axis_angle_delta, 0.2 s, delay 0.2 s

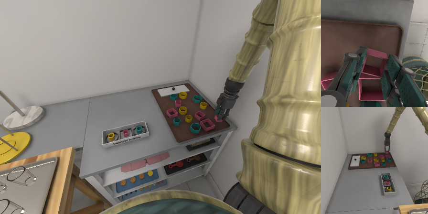R 488 -610 919, -1 1 -100, -95 30 1, 36. Base. Head -24 41. Camera 127 -35 1478, 69 -31 -66, -41 -91 0

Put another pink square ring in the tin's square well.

position: 2.2 8.1 1.7; rotation: 0.00 0.02 1.00 14.1; gripper: 3.1
base: 0.0 0.0 0.0
